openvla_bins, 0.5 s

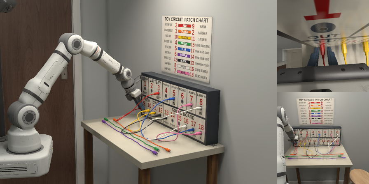R 16 85 2222, 43 80 41, 48 18 -86, 22. Base. Camera 592, 1 -98 -20

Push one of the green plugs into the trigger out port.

118 108 118 128 107 124 50 128 128 128
